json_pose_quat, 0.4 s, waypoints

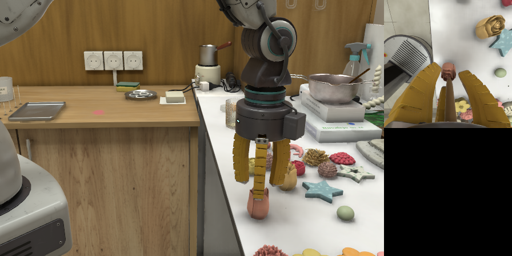R 434 -211 61, 1 0 -100, 87 -49 1, 45. Camera -61 -494 360, 71 62 -33, 66 -75 1
{"arm": {"position": [0.434, -0.211, 0.061], "rotation": [0.004, 0.864, 0.503, 0.002], "gripper": 0.045}}

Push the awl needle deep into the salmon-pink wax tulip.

{"arm": {"position": [0.434, -0.210, 0.053], "rotation": [0.002, 0.864, 0.503, 0.003], "gripper": 0.044}}
